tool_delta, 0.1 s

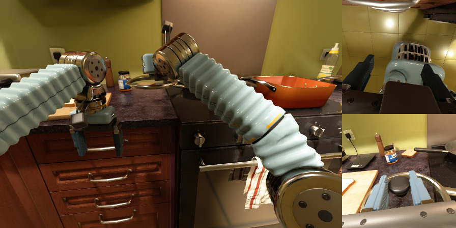R -65 59 548, -35 19 92, 93 0 36, 40. L -197 263 362, 0 100 0, 100 0 -1, 94. Camera 1141, 0 39 92, 100 0 0

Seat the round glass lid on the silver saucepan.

R502557489486500503490 L500500500500500500500
